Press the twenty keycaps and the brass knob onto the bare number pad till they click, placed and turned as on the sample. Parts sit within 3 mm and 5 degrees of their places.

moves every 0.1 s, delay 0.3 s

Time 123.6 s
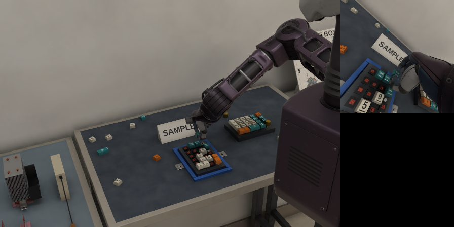C532 R512677504498600504469496595006t515525590i515551592m505536557r492534551l482533546e575600503

R498505496
hold
R500499499500499500500
R500499499
hold
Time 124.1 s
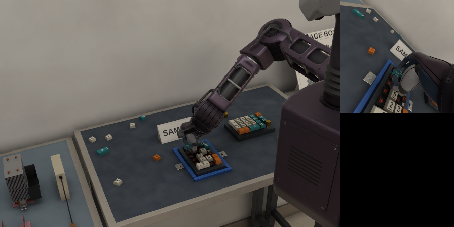C532 R506679495498600503463496593006t515525590i515551592m505536557r492534551l482533546e565599499

hold
R500502499500501500500
R501504499
R501506499
R500506499
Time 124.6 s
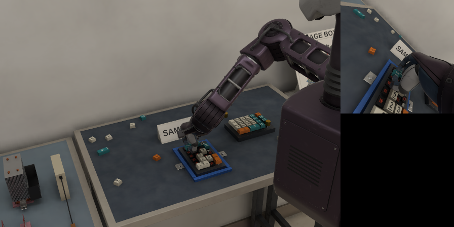C532 R506679495498600503462496592006t515525590i515551592m505536557r492534551l482533546e565599499

hold
hold
hold
R500500498t499502499i500497499
R500501499t500501500i500499500
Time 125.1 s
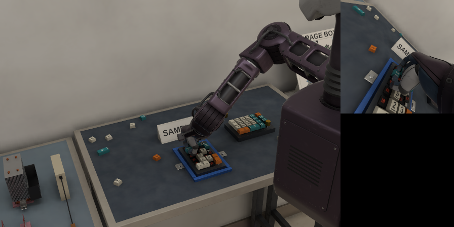C532 R506682495498600503463496593006t515525590i515551592m505536557r492534551l482533546e565601499

Rt500499500i500501500
R500498499t500497501i500503500
R500490498t500497500
R500483497499500499500t500499500i500503500m500500501
R503486493494500497500m500500503r500500502l500500501
R505494488488500495500t500501500m500500504r500499502l500500503
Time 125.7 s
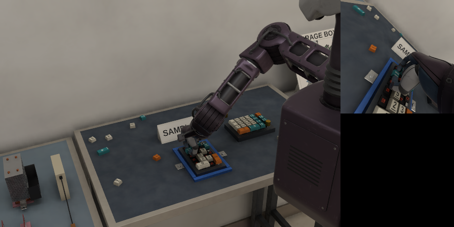C532 R506682495498600503462496593009t515523591i515553592m505536557r492534551l482533546e565601499

R505499488488500495500r500499503e504494501
R503499491491500496500m500500502r500500502l500499502
Rr500500502l500500501
Rm500500501
hold
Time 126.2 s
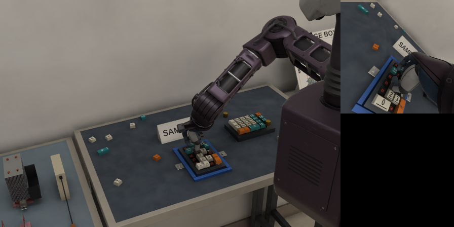C532 R508677490504599490463511592010t515523590i515555592m505536561r492533554l482533549e568597500

hold
hold
hold
R500501499
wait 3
R500503498
R500508498
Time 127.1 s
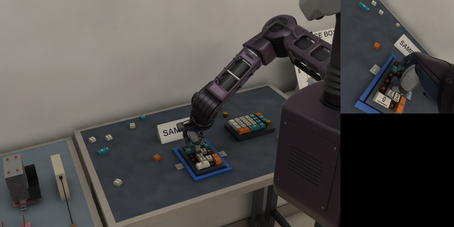C532 R509678490505599487463514592010t515523590i515555592m505536562r492533555l482533550e568597500

R500513499
R499515499
R500511498i499501501
R501507497499500499500i499503503
R501498497
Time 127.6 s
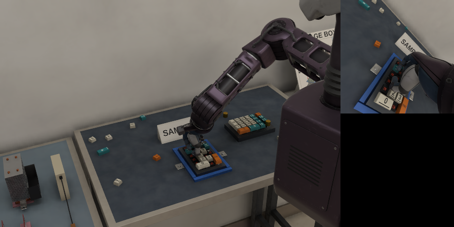C532 R508680490505599488463513592009t515523590i515554590m505536562r492533555l482533550e567599500

R501489498i499504505
R501488498i499504504
Ri500501501
Ri500499499
hold
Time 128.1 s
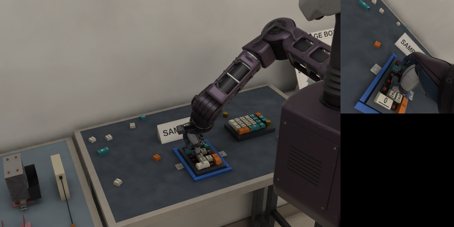C532 R508679490505599487463514592010t515523590i514556593m505536562r492533555l482533550e568599500

hold
R499492499
R499485499e502488499
R500484499e502488499
R500488498e502489499
R500493499e502495500
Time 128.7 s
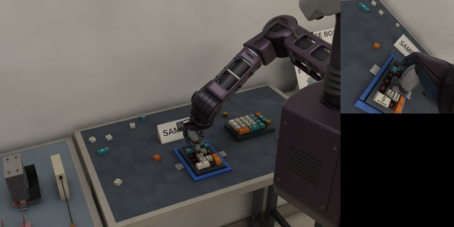C532 R508676490505599487463514592010t515523590i514556592m505536562r492533555l482533550e568597500

hold
hold
hold
hold
R499496498e499496500
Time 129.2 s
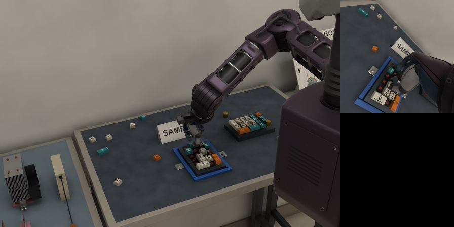C532 R509672490505599487463514592010t515523590i514556592m505536562r492533555l482533550e569593500

R499491498e500490500
R500489498e500489500
hold
R500497499
hold
hold
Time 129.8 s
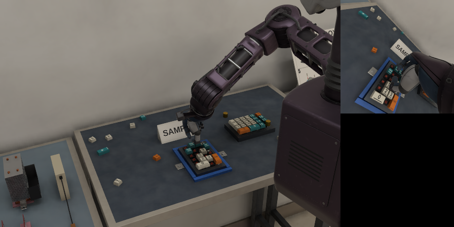C532 R509669490505599487463514592010t515523590i514556592m505536562r492533555l482533550e569590500

hold
B500500503
B502501512
B505502527
B508503542
B511504555
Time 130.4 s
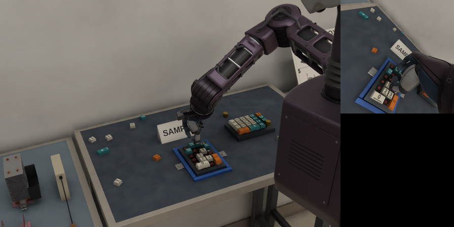C532 R508669489505599487462514592010t515523590i514556592m505536562r492533555l482533550e569590500

B512505564
B513506571
B514506575
B514506576
R500500499 B514506573
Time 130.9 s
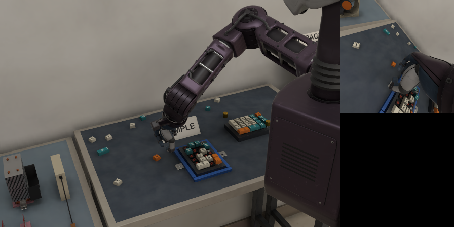C532 R487669478508599488447514583010t515523590i514556592m505536562r492533555l482533550e548590500

B512506566
B510505556
B508503544
B506502530
B503501514
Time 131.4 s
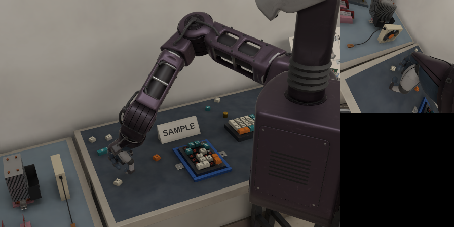C532 R460669455511599491427514567010t515523590i514556592m505536562r492533555l482533550e513590492

hold
hold
R503494502t499496500i499503499 B500500500
R505491507501501501500t499494500i499506499
R512494520502502502500
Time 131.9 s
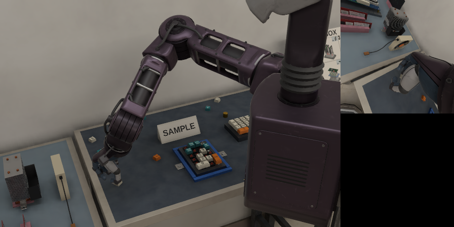C532 R454669448511599492422514562010t515523590i514556592m505536562r492533555l482533550e502590487

R521501533502504503500
R530507546503505504500e533501532
R535509555504506504500e541503535
R537510559505507504500e548505536
R537510559505507504500e552510533
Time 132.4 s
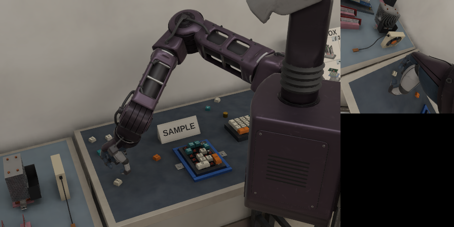C532 R460667458508599493424510565019t514518590i514562591m505536562r492533555l482533550e508589493

R535514555505506504500e551513528
R531519548504505504500e551525524
R523526534503504503500e538533516
R514529521503503502500e522531509
R506524509
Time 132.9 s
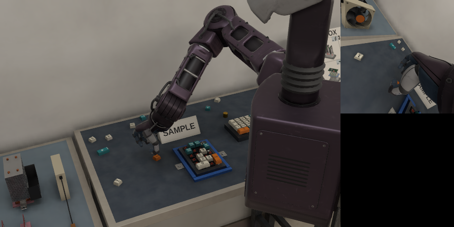C532 R477673487500600500431500573019t514517590i514562591m505536562r492533555l482533550e531592510

R501515502e504515501
R500507499500500500500e503508501
hold
hold
hold
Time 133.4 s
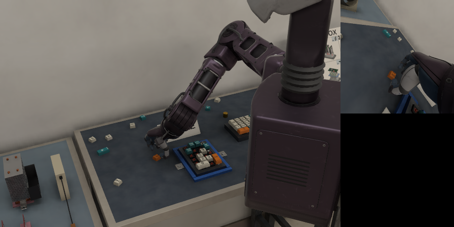C532 R482685495497600503434496575019t514517590i514562591m505536562r492533555l482533550e542604514

hold
hold
hold
R499499499
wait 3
R499506498t501510500i501489500
R497511497t500502500i500498500
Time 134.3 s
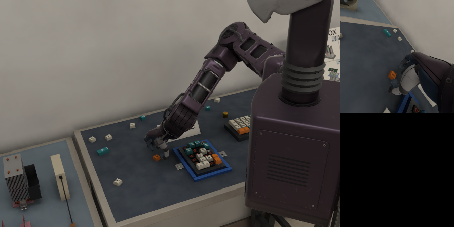C532 R482685495497600503434496575019t514517590i514562591m505536562r492533555l482533550e542605514

R497510498t500503500i500497500
R499504499t500505500i500495500
Rt501503500i501495500
Ri501495500
Rt500502500
hold
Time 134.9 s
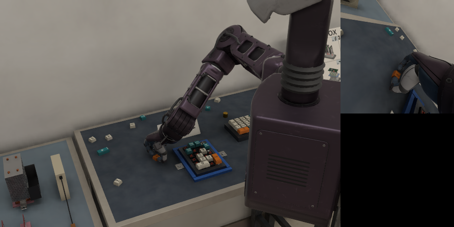C532 R481688495498600503434496575011t514523591i514556592m505536562r492533555l482533550e540607514

Rt500499499
R500499499t500500498i500497498m500500499r500501499l500500499
R500498499m500500497r500500498l500500498
R500497499t500502499i500497499r500500497
R500494499m500500497l501500498
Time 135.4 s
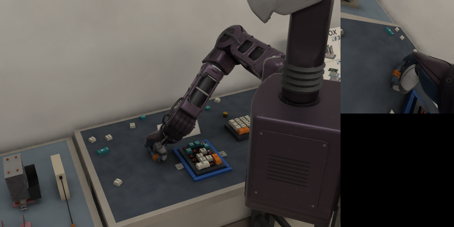C532 R481688495497600503434496575006t514525591i515552592m505536562r492533555l482533550e540607514

R500491500500499500500r500500498l501500498
R501490500500495500500t500502499m500500498r500501498
R503491500500489500500l500501499e521500505
R506494500500477499500e536505507
R509495501500467500500e547508506
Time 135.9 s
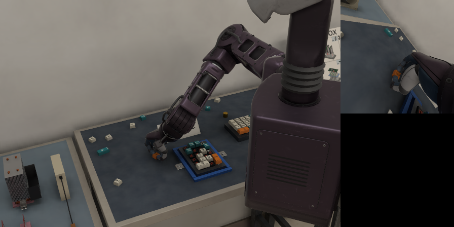C532 R481686495497600503434496575006t514525590i515551591m506536558r492534552l482533547e541606514

R512493501500459500500e551503504
R513490501500456500500e550497502
R512488501500458500500e538496499
R510489501500463500500
R508490501499466500500
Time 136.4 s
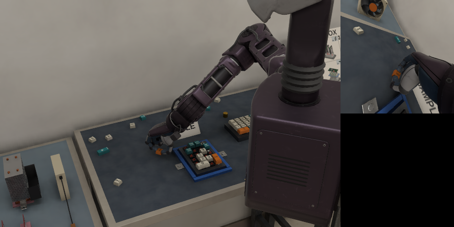C532 R485683496498600502409497541006t515525590i515551591m506536557r492535550l482534546e558607517

R507493501499469501500
R507496501500471501500
R507498501500470500500
R508498501500466499500
R510497500500461500500
